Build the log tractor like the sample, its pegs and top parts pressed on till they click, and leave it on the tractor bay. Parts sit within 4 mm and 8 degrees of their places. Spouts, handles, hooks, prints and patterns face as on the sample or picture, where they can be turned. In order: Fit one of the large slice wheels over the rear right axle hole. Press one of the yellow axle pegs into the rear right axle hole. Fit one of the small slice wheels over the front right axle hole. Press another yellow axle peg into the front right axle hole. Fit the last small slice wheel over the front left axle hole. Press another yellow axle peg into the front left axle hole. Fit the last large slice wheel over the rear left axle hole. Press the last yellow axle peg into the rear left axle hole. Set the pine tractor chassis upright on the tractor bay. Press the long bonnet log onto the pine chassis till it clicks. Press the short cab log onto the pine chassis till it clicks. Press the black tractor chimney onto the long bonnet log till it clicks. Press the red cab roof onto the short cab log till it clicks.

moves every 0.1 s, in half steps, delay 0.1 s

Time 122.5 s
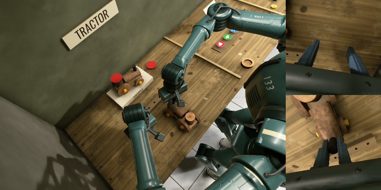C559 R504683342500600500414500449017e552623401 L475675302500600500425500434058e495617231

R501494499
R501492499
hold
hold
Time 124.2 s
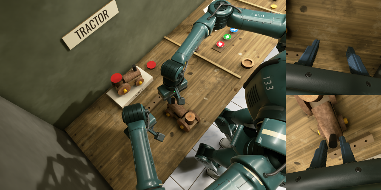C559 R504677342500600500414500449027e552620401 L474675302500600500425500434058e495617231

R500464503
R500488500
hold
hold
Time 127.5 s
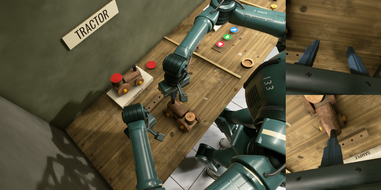C559 R505669341497600503414499449000e553615400 L474675302500600500425500434058e495617231

R495530585506478503540
R495532596507474504540
R493536602506472506540
R491536601506472506540
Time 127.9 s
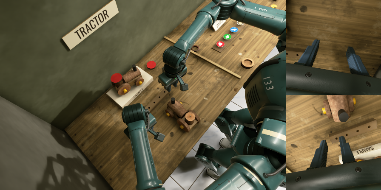C559 R504674358494600506423500437031e558617411 L474675302500600500425500434058e495617231

R487536599507474507535e537508548
R478536596507474507500
R470534596507472507500
R461536594506472506500
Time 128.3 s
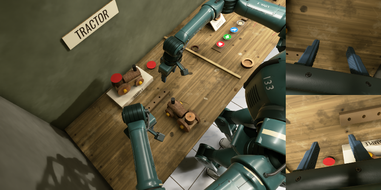C559 R500682380488599509437499422067e566620422 L474675302500600500425500434058e496617231

R454536590504472507500
R447536585506472508500
R443534584506472508500
R443532578503472508500
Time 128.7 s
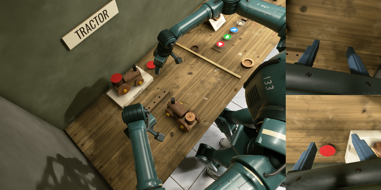C559 R490690400481598509455500411075e569626425 L474675302500600500425500434058e495617231

R448530567503476508500
R458524551503482506500
R475512529501490504500
R490502507
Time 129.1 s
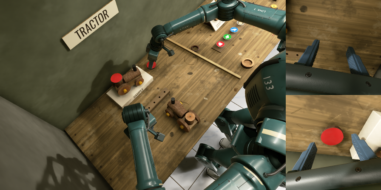C559 R480696415475596507472500404075e567631422 L474675303500600500425500434058e495617231

L500500500
hold
hold
hold
R499510499
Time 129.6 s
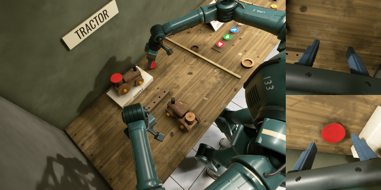C559 R478697416473596507473500404075e567632422 L474675303500600500425500434058e495617231

R496520499
R494526497
R497526497
R499528499
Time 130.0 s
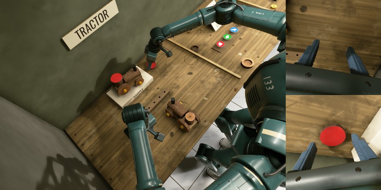C559 R477701415474596507473500404075e566634421 L474675302500600500425500434058e495617231

R500526500
R500516500
hold
R500502500
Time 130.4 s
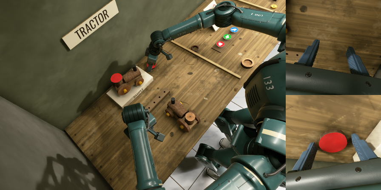C559 R477705415473596507473500404075e565636420 L474675302500600500425500434058e495617231

hold
R500502500500500500460
R500502500500500500460
R500502500500500500460
R500502500500500500460
R500502500500500500460
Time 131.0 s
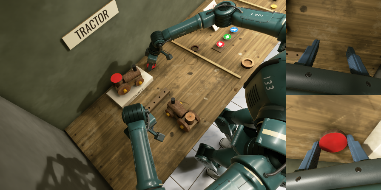C559 R477705415473596508473500404056e565636420 L474675302500600500425500434058e495617231

R500502500500500500490
R500500500500500500490
R500488500500500500490
R503472497
R511450480
R521436456
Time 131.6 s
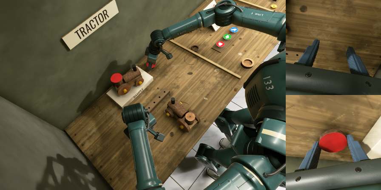C559 R478702415473596508473500404056e566635421 L474675303500600500425500434058e495617231

R533440435
R542450418
R546454410499498499500
R547454409
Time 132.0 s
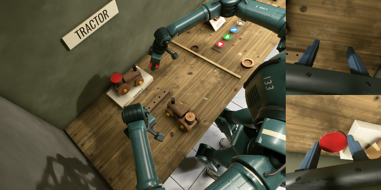C559 R485690402473596508473500404056e569627425 L474675302500600500425500434058e495617231

R546454410
R546456410
R547456409
R547458409
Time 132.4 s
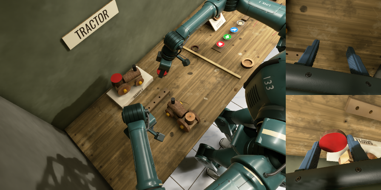C559 R495680382473596507474500403056e569620425 L474675302500600500425500434058e495617231

R547464406
R547472406
R548484405500498500500e471476461
R553492403
